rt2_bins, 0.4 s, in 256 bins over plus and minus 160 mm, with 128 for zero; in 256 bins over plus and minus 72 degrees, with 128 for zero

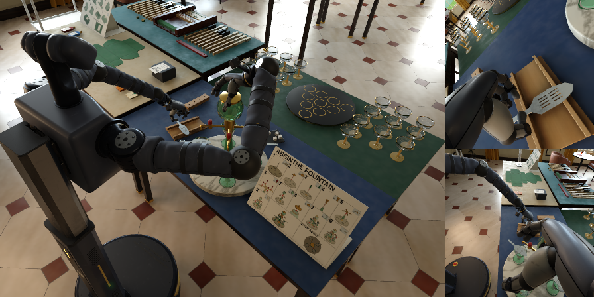R 430 -280 522, -42 27 -87, 54 84 0, 80, tips 15 -1 125, 24 94 125, 6 94 125, -10 41 66, -22 39 59. L 668 166 56, -1 -1 -100, -92 38 0, 12, tips 18 -28 107, 18 -66 108, 6 -43 74, -10 -40 66, -21 -39 59. Base. Camera -321 -827 1193, 58 41 -70, 59 -81 2

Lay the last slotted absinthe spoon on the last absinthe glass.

0 128 128 128 128 128 128 41 128 128 128 128 128 128 128 128 128 128 128 128 128 128 128 128 128 126 128 128 129 222 128 128 128 128 128 128 128 128 128 128 128 128 128 128 128 128 128 128
